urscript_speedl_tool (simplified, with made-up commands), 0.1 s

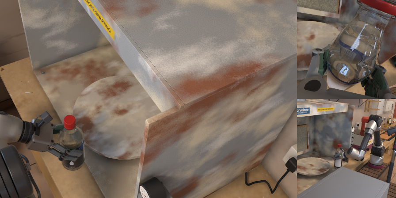R -131 1096 657, 85 51 12, 14 0 -99, 71. Camera 1283, 7 79 61, 100 -9 0

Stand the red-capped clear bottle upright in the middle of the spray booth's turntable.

speedl(in_tool([0.028, -0.003, -0.005, 0.00, 0.00, 0.00]), a=5)
rq_move(114)
